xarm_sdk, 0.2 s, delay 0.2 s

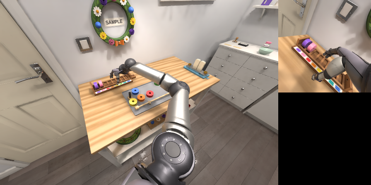R 577 -362 106, 20 28 -94, 97 -17 15, 67, tips 12 -1 105, 20 79 106, 6 79 105, -8 34 56. Base. Head -50 45. Camera 102 -65 517, 45 -54 -71, -77 -64 0
arm.set_servo_cartesian([576.7, -361.7, 105.6, 170.9, -17.9, 82.7])
arm.set_gripper_position(707)
arm.move_thumb(12.2, -0.9, 104.5)
arm.move_index(20.3, 78.6, 105.6)
arm.move_middle(5.7, 79.0, 105.4)
arm.move_ring(-8.4, 34.1, 55.5)
base.move(0.0, 0.0, 0.0)
head.move(-50.5, 45.4)

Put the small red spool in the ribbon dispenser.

arm.set_servo_cartesian([495.5, -403.1, 101.6, 172.3, 2.9, 87.0])
arm.move_index(20.2, 78.8, 105.6)
arm.move_middle(5.7, 78.4, 105.4)
arm.move_ring(-8.3, 34.1, 55.6)
